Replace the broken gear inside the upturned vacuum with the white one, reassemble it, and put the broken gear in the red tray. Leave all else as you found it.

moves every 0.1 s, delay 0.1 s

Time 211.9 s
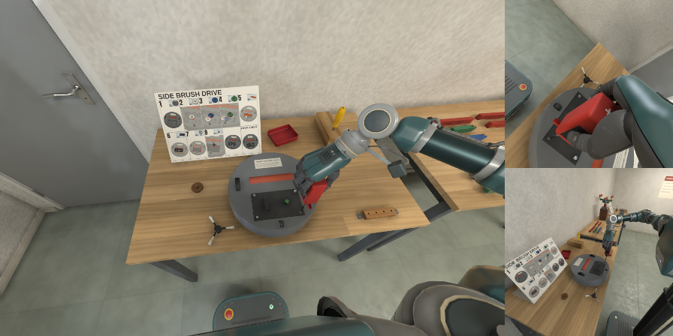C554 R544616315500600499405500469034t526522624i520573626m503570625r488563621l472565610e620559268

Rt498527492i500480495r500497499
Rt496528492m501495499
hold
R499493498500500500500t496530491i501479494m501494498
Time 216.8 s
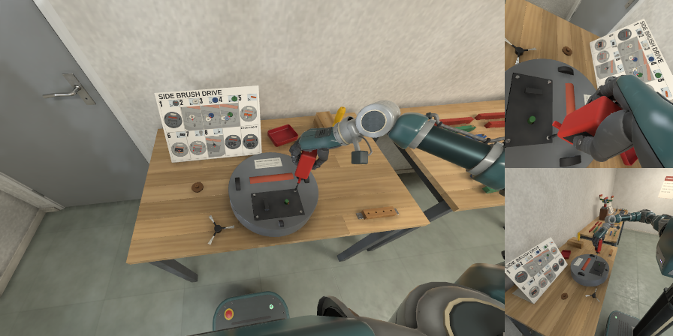C554 R542615337498600501407498538035t515521625i519571625m504571626r487567622l472565610e620559269

R499507498
hold
hold
hold
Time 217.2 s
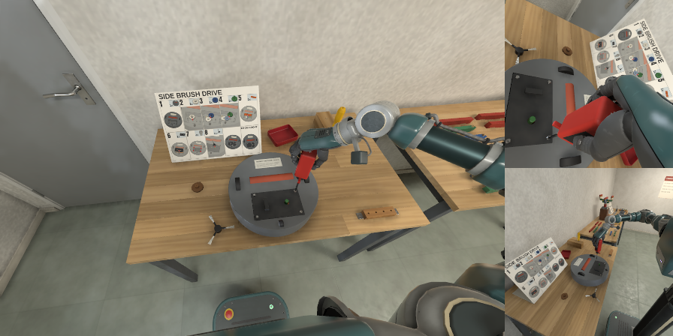C554 R542616337498600501407498538035t515521625i519571625m504571626r487567622l472565610e620559269

hold
hold
hold
R499507498
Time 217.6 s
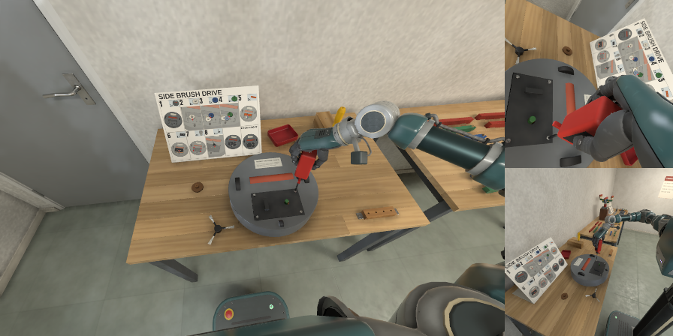C554 R542616337498600501407498538035t515521625i519571625m504571626r487567622l472565610e620559269

hold
hold
hold
hold
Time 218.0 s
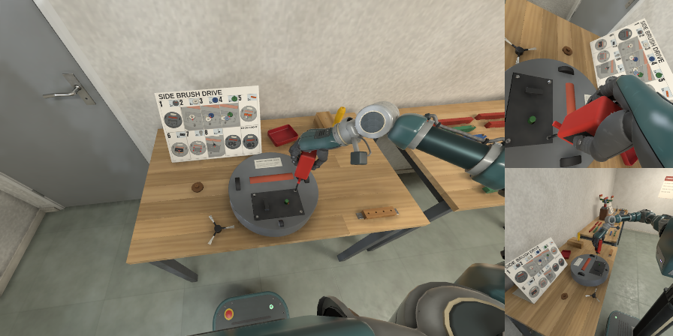C554 R542616337498600501407498538035t515521625i519571625m504571626r487567622l472565610e620559269

hold
R500506498
R500507498
hold
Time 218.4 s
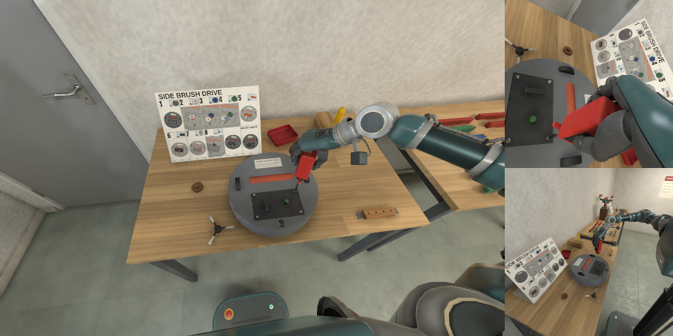C554 R542616337498600500407498537035t513521625i519570625m504572626r487568622l472565610e620559269

hold
Rt517551478i500476492m499482494r501490497
Rt524551478i500480493m498482494
R501506501t526551477
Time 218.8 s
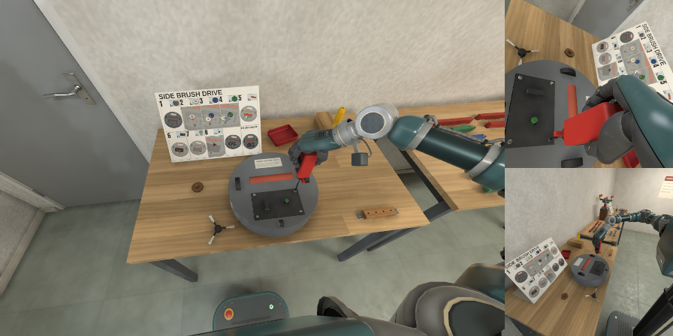C554 R542616336497600500407497536033t497521622i521565624m506573625r487568622l472565610e620559270

Rt528552477
hold
Rt530552476
Rt530553475
hold
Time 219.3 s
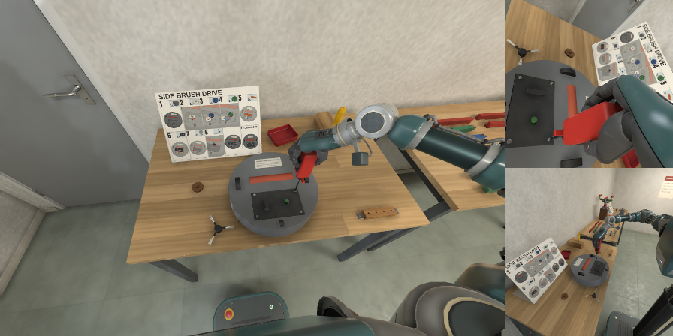C554 R542616336497600500406497535034t499520622i521565624m505573625r487568622l472565610e620559270

R501506500500502498500t530551477i499481493m498482494r500491497
R501503500500495499500t530546482i499484495m497484495r500492497
R501500500500488499500t529542485i498486496m497485496r500494498
R500500499500485499500t528540486i498486496m498486496
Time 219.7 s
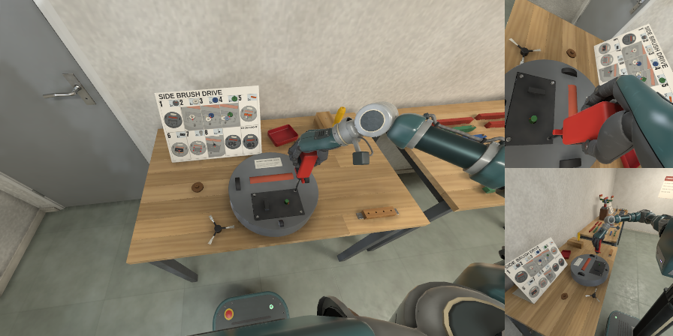C554 R542616337497600500405497530035t502520623i522566625m505573625r486565621l472565610e620560270

R500500499500484499500t525538487i498486496m499487496r501497499
R499500498500483499500t522536488
R499500498500483499500t519535489m499488497r501499500
R499500498500483500500t516533489
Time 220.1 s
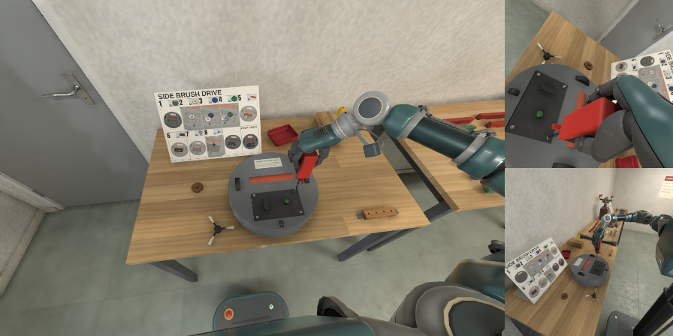C554 R543616336498600499400498504036t514520625i522570626m503573626r487562620l472565610e617561275

R499500499500482500500t513532490m500490497
R499499499500482500500t510531490
R499498499500483499500
R500498499501490499500t503528491i499479494
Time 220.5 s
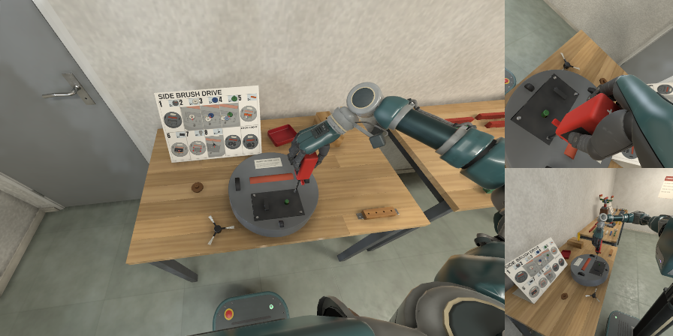C554 R543616336497600498403497476035t524522625i521573626m502571625r488561620l472565610e613564281

Rt500527492m501493498
Rt497527492
Rt496527492i501480495
R499497499t496529491i501479494
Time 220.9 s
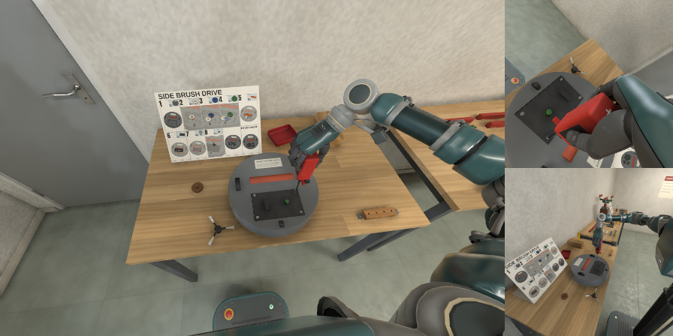C554 R543616336497600499406497467034t526522625i519572626m503570625r487562620l472565610e612564282

R498493499t496530490
R498490498t496530490m501492497
R493491498500503500500t495530490
R486495497500507500500e500496501
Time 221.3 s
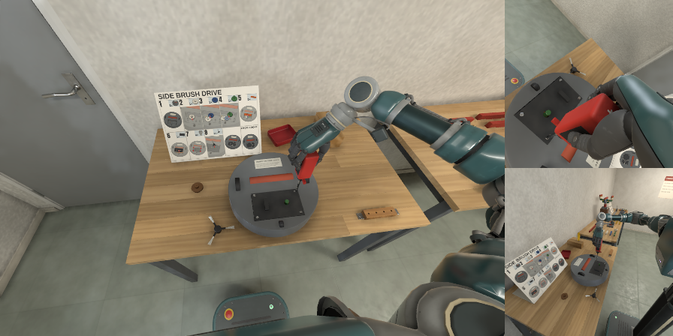C554 R543614336498600499406498467035t523522625i520572626m503570626r487563621l472565610e612564282

R477497496500512499500t495531490
R470496495500517499500
R467496494500518500500
R467496494500518500500
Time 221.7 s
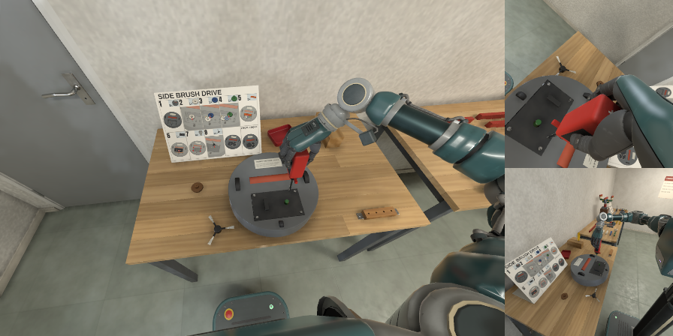C554 R534613335499600499401499484036t519521625i521572626m503571626r487564621l472565610e612563283

R467496494500519500500t497531490
R467496494501519500500
R467496494501518499500
R467496494500518499500
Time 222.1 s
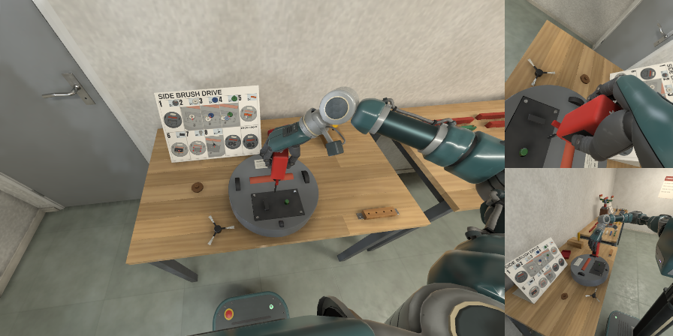C554 R520612333499600500401499511036t517521625i521572626m503572626r487565621l472565610e610563286

R468498495500517500500e488499515
R471499495500514500500e489500514
R478501495500509500500e491501511
R485503496
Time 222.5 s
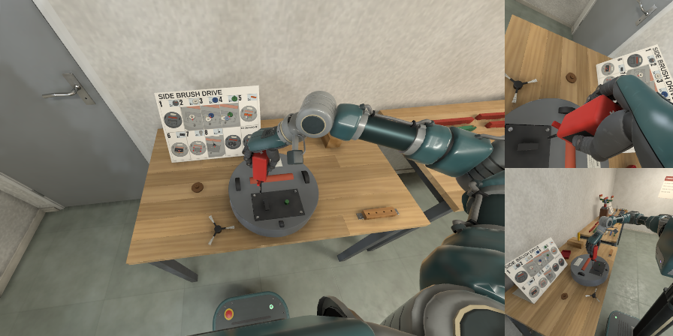C554 R508611332501600500406501534036t516521625i521572626m503572626r487565621l472565610e605563292

R493502498
hold
hold
hold
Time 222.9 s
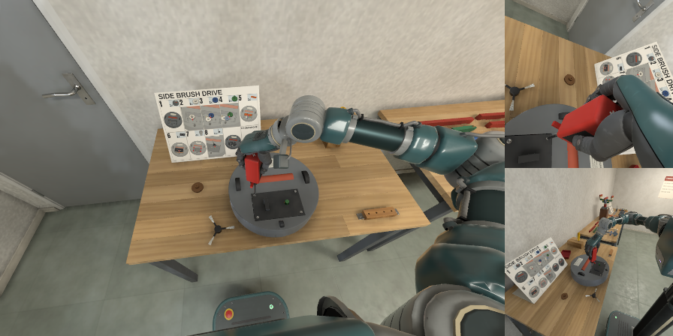C554 R504612331500600500407500537036t516521625i521572626m503572626r487565621l472565610e603564295

hold
R498500500
R498500501
R499501501t498531490i499481495
R499501501
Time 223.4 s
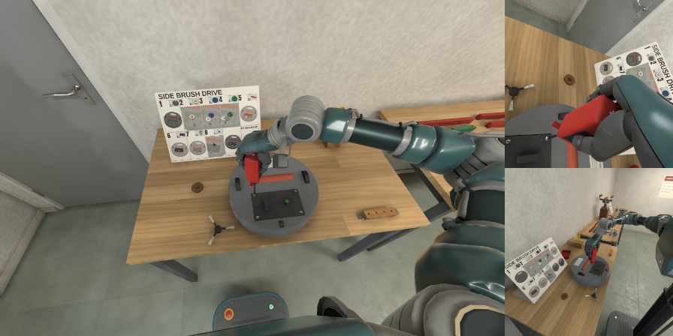C554 R504613332500600500407500537036t516521625i521572626m503572626r487565621l472565610e603564295

R499502500
R498502499
R499503498
R499503498
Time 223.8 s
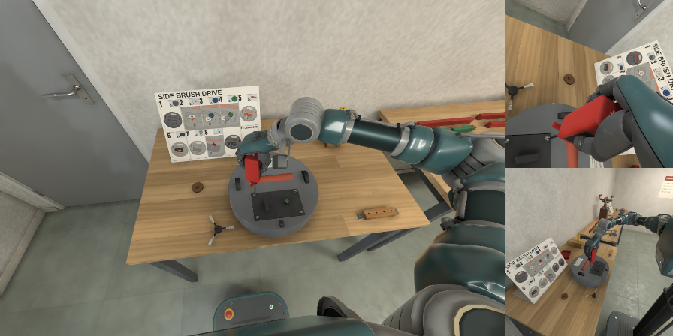C554 R503614332500600500407500537036t514521625i521571626m503573626r487566621l472565610e602565295

hold
hold
Rt502531490m500489496
hold
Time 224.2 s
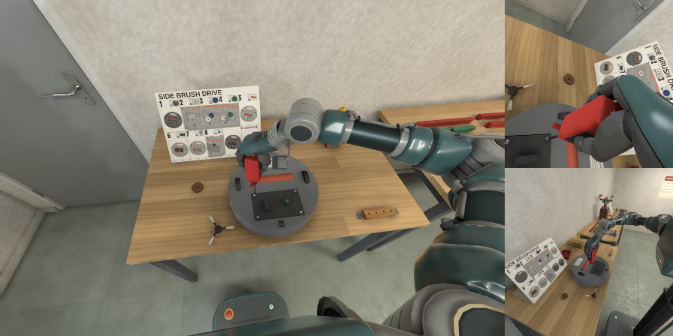C554 R503614333500600500407500537036t513521624i521571626m503573626r487566621l472565610e602565295

hold
Rt503536488i500479494m501487496r501495499
R499504499t506548478i499472490m501483494r501494498
R499505499t506550477i499471490
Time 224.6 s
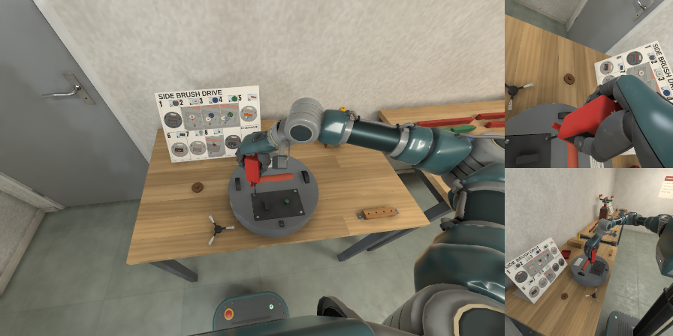C554 R503615333500600500407500537036t513521624i521571626m503573626r487565621l472565610e602565295

R500506498i499470489m501482494r501493498
R500506498r502494498
R500507498
hold
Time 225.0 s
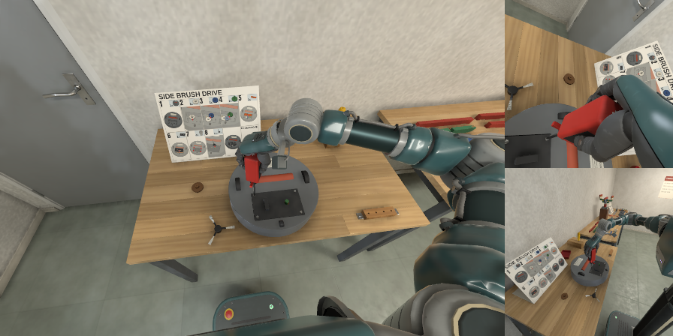C554 R503615333500600500407500537035t514522624i519571625m503573626r487565621l472565610e602565296

hold
hold
hold
R500507498
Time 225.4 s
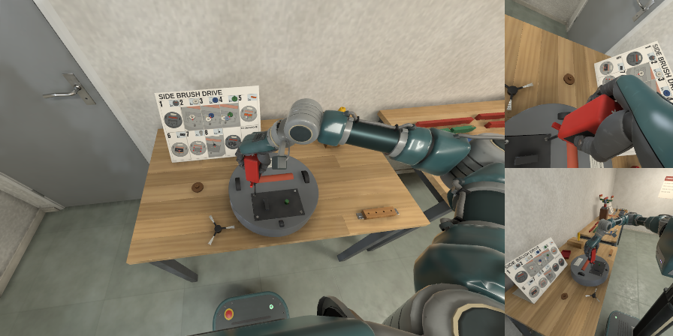C554 R503615333500600500407500537035t514522624i519571625m503573626r487565621l472565610e602566296

hold
Rt506550476r501495499
R500506498
hold
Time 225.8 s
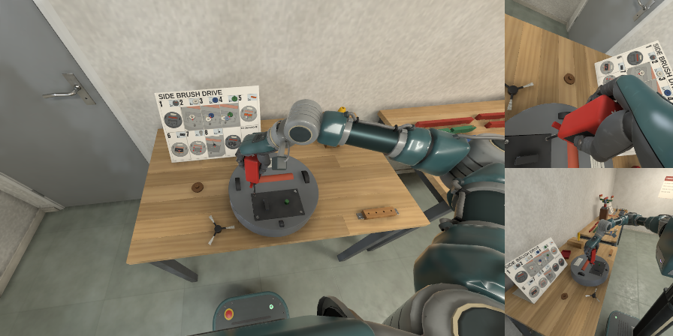C554 R503615333500600500407500537035t514522624i519571626m503572626r487565621l472565610e602566296

hold
R500507498
hold
R500507498
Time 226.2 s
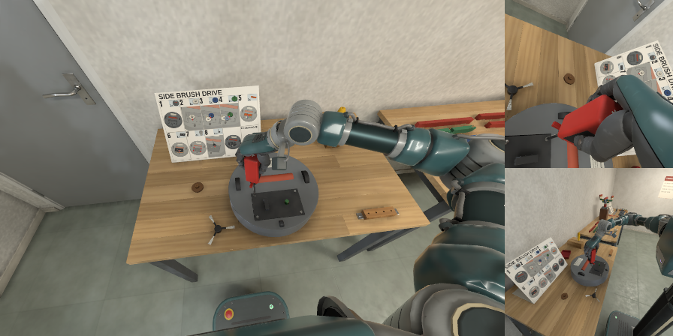C554 R503616333500600500407500537035t514522624i519571626m503573626r487565621l472565610e602566296

hold
hold
hold
R500507498
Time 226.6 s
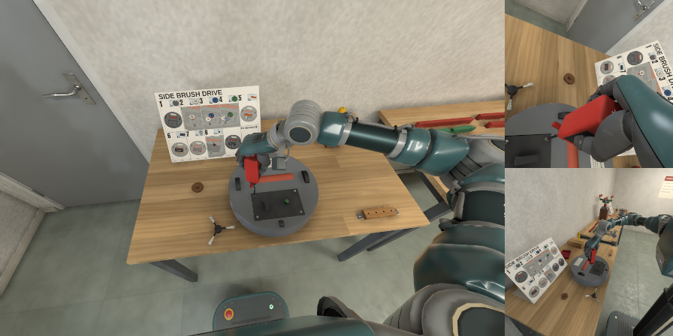C554 R503616333500600500407500537035t514522624i519571626m503573626r487565621l472565610e602566296

hold
hold
R500507498
hold
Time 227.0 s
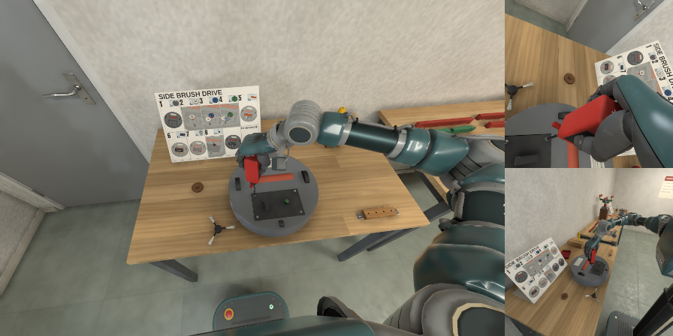C554 R503616333500600500407500537035t514522624i519571626m503573626r487565621l472565610e602566296

hold
R500507498
hold
hold
